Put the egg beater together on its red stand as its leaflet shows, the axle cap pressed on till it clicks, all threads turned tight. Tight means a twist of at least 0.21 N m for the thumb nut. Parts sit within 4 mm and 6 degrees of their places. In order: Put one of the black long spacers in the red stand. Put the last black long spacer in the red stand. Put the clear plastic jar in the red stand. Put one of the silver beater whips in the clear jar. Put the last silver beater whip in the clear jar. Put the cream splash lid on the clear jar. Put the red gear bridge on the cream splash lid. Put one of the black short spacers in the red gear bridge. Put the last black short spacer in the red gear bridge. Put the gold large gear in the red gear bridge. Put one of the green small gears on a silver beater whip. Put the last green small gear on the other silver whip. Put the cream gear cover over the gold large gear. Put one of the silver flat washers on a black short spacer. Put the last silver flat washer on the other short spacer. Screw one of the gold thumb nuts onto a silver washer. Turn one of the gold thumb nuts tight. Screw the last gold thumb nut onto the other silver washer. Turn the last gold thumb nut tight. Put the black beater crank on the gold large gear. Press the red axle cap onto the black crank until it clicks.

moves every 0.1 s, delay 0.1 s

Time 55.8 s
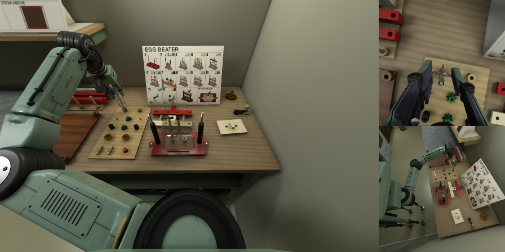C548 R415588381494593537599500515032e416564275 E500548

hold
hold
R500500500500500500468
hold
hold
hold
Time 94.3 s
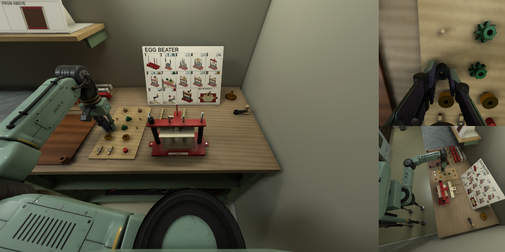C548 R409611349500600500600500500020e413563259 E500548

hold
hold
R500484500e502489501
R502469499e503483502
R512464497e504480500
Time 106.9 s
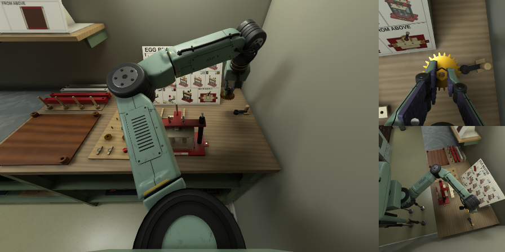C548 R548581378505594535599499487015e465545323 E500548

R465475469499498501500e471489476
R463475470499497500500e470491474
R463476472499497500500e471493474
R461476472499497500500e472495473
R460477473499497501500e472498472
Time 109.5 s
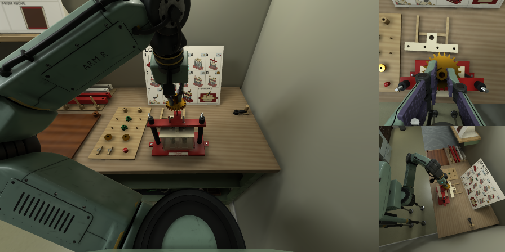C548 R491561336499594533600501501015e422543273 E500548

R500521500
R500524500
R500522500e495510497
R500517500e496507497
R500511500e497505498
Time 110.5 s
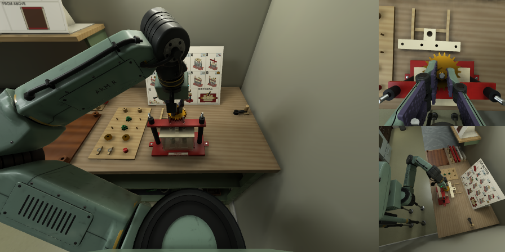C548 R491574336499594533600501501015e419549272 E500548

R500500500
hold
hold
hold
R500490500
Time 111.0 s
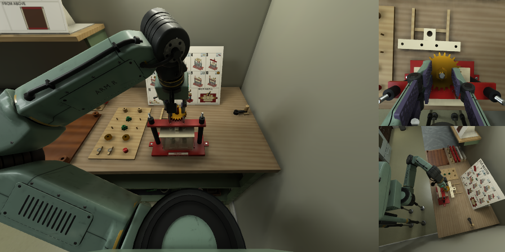C548 R491574336499594533600501501033e419549272 E500548

R500471500
R495464502499498500506
R487471505498496499500
R476485510497492498500e501493493
R465496513496487498500
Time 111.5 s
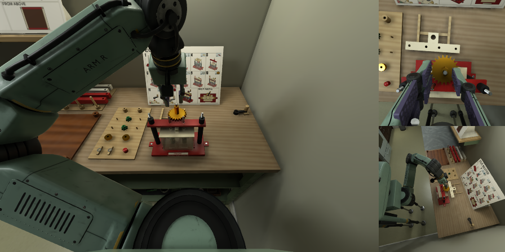C548 R488561337499595532600500504037e421544273 E500548

R459505512495483498500
R458512511495482497500e494505486
R458519509495482497500e496496476
R461523506496483498500e497496477
R464526504496483498500e495504484
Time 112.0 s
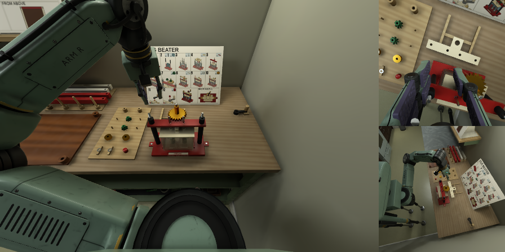C548 R467565343496597522595496532039e419543265 E500548

R465529503495483497500e494511490
R465530502495483497500e494512492
R466530502495483497500e495511493
R466531502495483498500
R468531503495483498500
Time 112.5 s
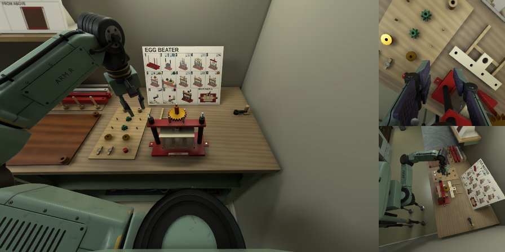C548 R448581345496599511579496561039e416548259 E500548

R466530504495483497500
R466529505496483497500
R468528506496485498500
R473524507497489499500e499507505
R481517506498494500500
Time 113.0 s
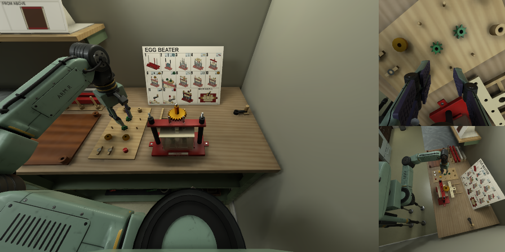C548 R430597348500600501557499582039e414556260 E500548

R492507502
R499502500
hold
hold
R500509500
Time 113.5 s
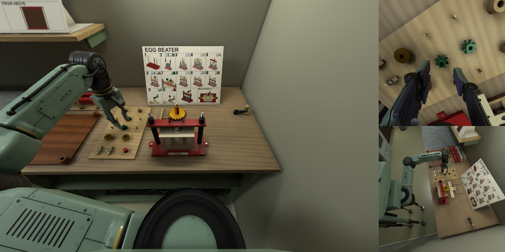C548 R425601349500600500553500585039e414557261 E500548

R500519500
R500520500
R500514500
R500506500
hold
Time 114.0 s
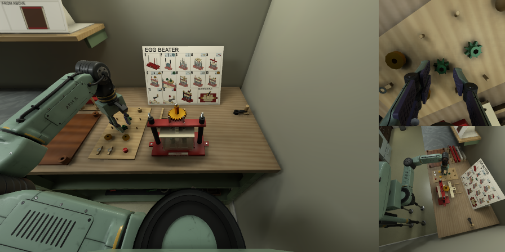C548 R425608349500600500553500585039e413561261 E500548

hold
R500500500500500500461
hold
hold
hold
hold
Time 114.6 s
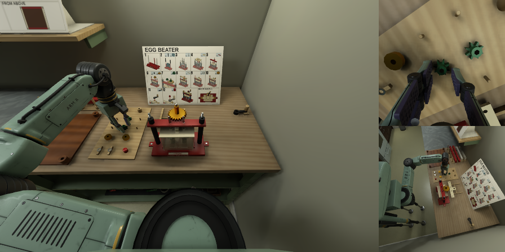C548 R425609349500600500553500585028e413561261 E500548

hold
hold
hold
hold
hold
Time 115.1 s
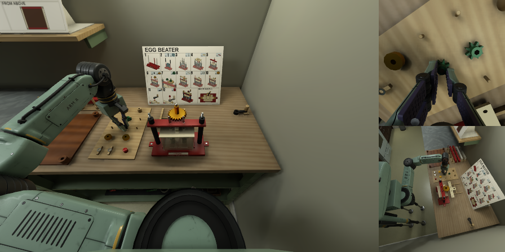C548 R425609349500600500553500585014e413561261 E500548

hold
hold
R500495500
R501489500
R504478501500505500500e503487503
R509470502500510500500e504484505
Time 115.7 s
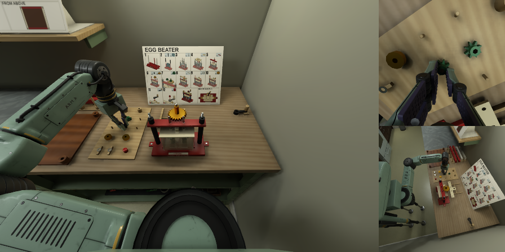C548 R426607349500600500553500585014e413560261 E500548

R517468503500515500500e505485508
R523470503500518500500e505487509
R527473503500519500500e505489510
R530475502500519500500e506488513
R531477501499519500500e506490512
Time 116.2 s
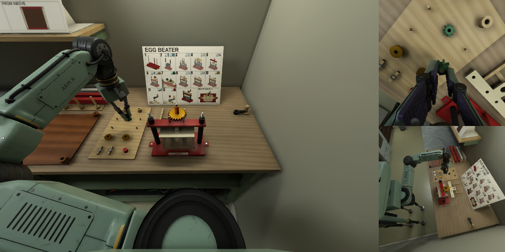C548 R435591350500600500574500567014e416553265 E500548

R532479499499519499500e506491512
R532481498500518499500e505492510
R534481496500519500500e505492510
R533481493500519500500e506488507
R533481491500519500500e509479501
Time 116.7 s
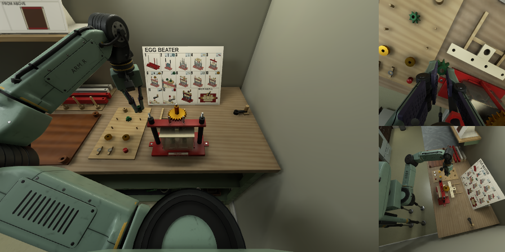C548 R452579349499600500593500538014e419548271 E500548

R532481488500519499500e509480500
R530482486499518499500e506488503
R530482484499519499500e504493504
R528483482500519500500
R527484478500519500500
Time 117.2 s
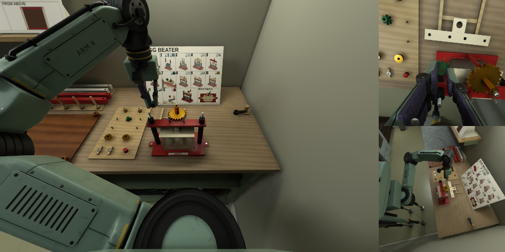C548 R470569342500600500600500503014e423540272 E500548

R525485476499518500500
R522488474499517500500
R518493474499516499500
R512504480499510499500e496504495
R506512488499504499500
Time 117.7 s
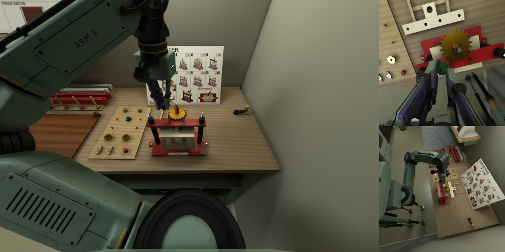C548 R482562329499600501595501470014e423539272 E500548

R503510494
R501504498500500500500
hold
hold
R500502501
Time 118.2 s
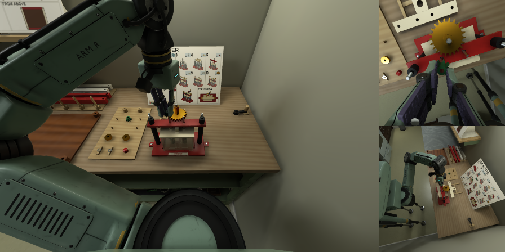C548 R484566326500600500594500467014e422541271 E500548

R500505501
R500506500
R500506500
R500506500
R500505500
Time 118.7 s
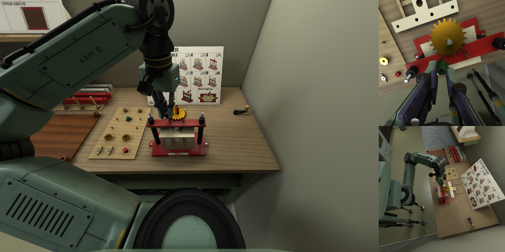C548 R484568326500600500594500467014e421542271 E500548

R499503500
hold
hold
hold
R500507500
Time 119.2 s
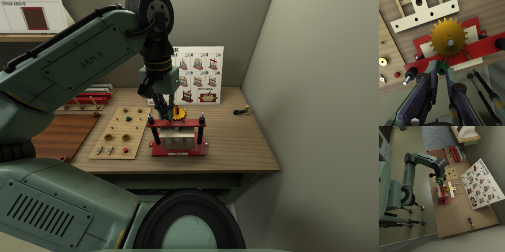C548 R484570326500600500594500467014e421543271 E500548

R500513500
R500514500
R500511500
R500507500
R500502500
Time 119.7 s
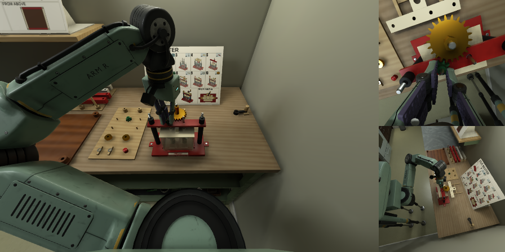C548 R484576326500600500594500467014e420546271 E500548

hold
hold
R500501500499500500514
hold
hold
hold
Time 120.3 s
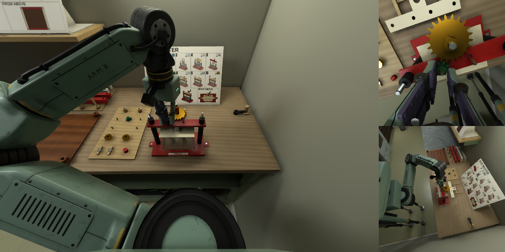C548 R484576326500600499594500467021e420546271 E500548

hold
hold
R500492500
R500478500e505487499
R499470502501498500510e508481499
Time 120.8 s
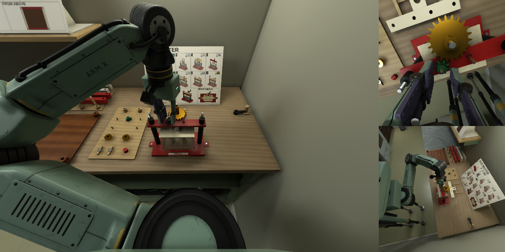C548 R484573326500600499594500467028e420546271 E500548

R496470506500495500500e509481500
R490478514500490500500
R482488521500485500500
R476498524500483500500
R472505524500482500500
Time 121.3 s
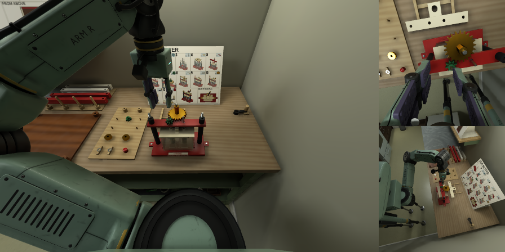C548 R478562333500600499599500484038e424537271 E500548

R471510523500482501500
R471513521501482501500e498502497
R471515520501481501500e498502496
R471517519501481500500e497504497
R470518518501482500500e497505498
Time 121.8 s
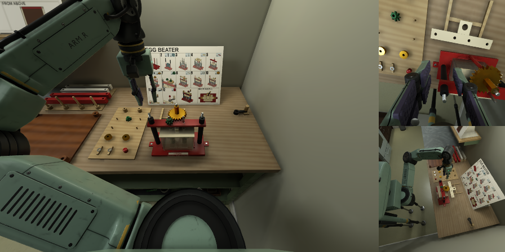C548 R463568345500600499598500518038e423538271 E500548

R471519516501482500500
R472520515501482501500
R472521515501482501500
R472522515500482500500
R473523514500481500500e498506502
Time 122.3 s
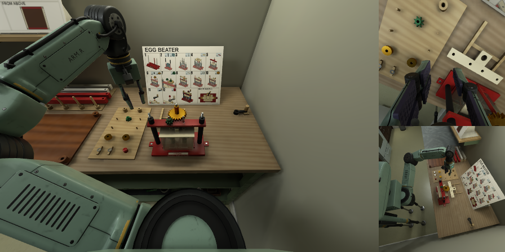C548 R447578354500600500587500550038e421542271 E500548

R474523514501481501500
R474524513501482501500
R474525512500482500500
R475526511500482500500
R477526510501484501500
